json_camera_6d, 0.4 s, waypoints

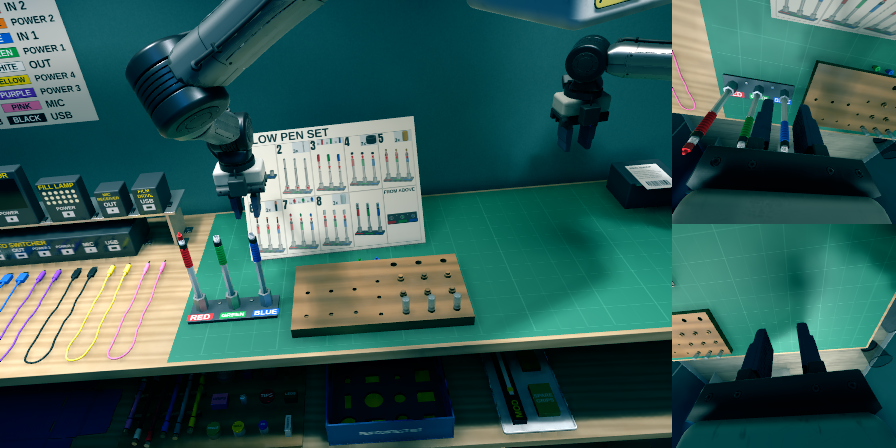R 495 -171 1098, 10 82 56, 99 -13 2, 32. L -183 -31 1094, 10 82 56, 100 -8 -5, 27. Base. Camera 770, -9 -82 -56
{"right": {"position": [0.495, -0.171, 1.098], "rotation": [-0.090, -0.554, 0.828, 0.991, -0.130, 0.021], "gripper": 0.032}, "left": {"position": [-0.183, -0.031, 1.094], "rotation": [-0.005, -0.560, 0.829, 0.995, -0.083, -0.050], "gripper": 0.027}, "base": [0.000, 0.000, 0.000]}

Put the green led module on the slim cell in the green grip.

{"right": {"position": [0.495, -0.171, 1.098], "rotation": [-0.090, -0.553, 0.828, 0.991, -0.129, 0.021], "gripper": 0.032}, "left": {"position": [-0.051, 0.009, 1.153], "rotation": [-0.005, -0.561, 0.828, 0.995, -0.084, -0.051], "gripper": 0.027}, "base": [0.000, 0.000, 0.000]}
